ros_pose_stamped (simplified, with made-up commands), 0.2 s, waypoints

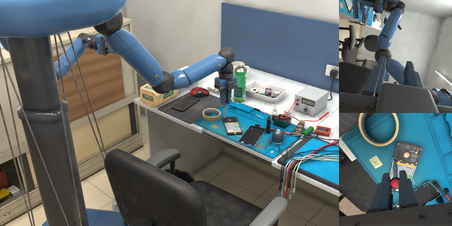R 391 -631 876, 0 0 -100, 61 -80 0, 16. L 472 -112 1097, -35 -94 -1, -1 0 100, 35. Base. Camera -1325 -737 1774, 85 19 -49, 19 -98 -4
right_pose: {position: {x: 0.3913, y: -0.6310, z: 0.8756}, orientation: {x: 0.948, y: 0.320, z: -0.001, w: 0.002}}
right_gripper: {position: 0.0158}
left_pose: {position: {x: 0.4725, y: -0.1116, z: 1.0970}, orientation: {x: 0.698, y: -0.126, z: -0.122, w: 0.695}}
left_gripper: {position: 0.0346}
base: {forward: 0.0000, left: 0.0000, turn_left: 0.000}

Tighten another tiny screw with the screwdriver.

right_pose: {position: {x: 0.3913, y: -0.6286, z: 0.8713}, orientation: {x: 0.996, y: 0.094, z: -0.001, w: 0.001}}
right_gripper: {position: 0.0005}
left_pose: {position: {x: 0.4731, y: -0.1124, z: 1.0967}, orientation: {x: 0.698, y: -0.126, z: -0.122, w: 0.694}}
base: {forward: -0.0001, left: 0.0000, turn_left: 0.000}
